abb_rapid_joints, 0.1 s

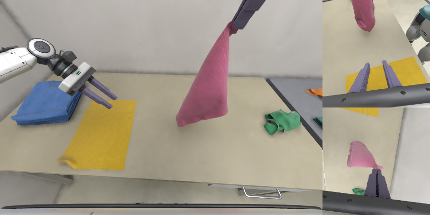R joints -25 147 63 98 -60 86 -30, 460 -173 1291, 42 -5 -91, 90 -9 42, 3. L joints 81 56 -82 81 122 -79 -78, 494 216 993, -10 -62 -78, -99 16 0, 40. Torso joints 403. Base. Head 0 50. Camera 147 0 1367, 64 0 -77, 0 -100 0
T_ROB_R: MoveAbsJ [-25.3,146.8,63.0,97.7,-59.7,85.9,-29.8], vmax, fine, tool0;
T_ROB_R: g_MoveTo 2.7;
T_ROB_L: MoveAbsJ [80.7,55.6,-82.1,81.1,122.5,-79.4,-77.6], vmax, fine, tool0;
T_ROB_L: g_MoveTo 39.8;
Set_torso [402.8];
Set_base [0.0,0.0,0.0];
Set_head [0.1,50.0];

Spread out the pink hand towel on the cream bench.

T_ROB_R: MoveAbsJ [-25.3,146.8,63.0,97.6,-59.6,85.9,-29.8], vmax, fine, tool0;
T_ROB_R: g_MoveTo 5.0;
T_ROB_L: MoveAbsJ [78.2,53.7,-81.8,76.7,130.0,-77.8,-82.2], vmax, fine, tool0;
